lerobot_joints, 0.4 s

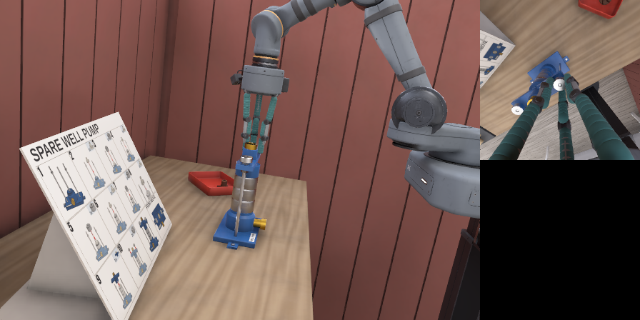R joints -30 43 24 99 -18 66 140, 550 -10 210, 0 0 -100, 14 -99 0, 28. Torso joints 802. Base. Camera 461 1018 410, 11 -97 -23, -98 -14 13
{"j1.pos": -29.6, "j2.pos": 43.4, "j3.pos": 24.4, "j4.pos": 99.5, "j5.pos": -17.8, "j6.pos": 65.6, "j7.pos": 140.0, "grip.pos": 22, "t1.pos": 802.4, "forward.pos": 0.0, "left.pos": 0.0, "turn_left.pos": 0.0}

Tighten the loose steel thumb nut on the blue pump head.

{"j1.pos": -29.3, "j2.pos": 43.4, "j3.pos": 24.7, "j4.pos": 99.0, "j5.pos": -17.6, "j6.pos": 66.3, "j7.pos": 140.7, "grip.pos": 33, "t1.pos": 802.4, "forward.pos": 0.0, "left.pos": 0.0, "turn_left.pos": 0.0}
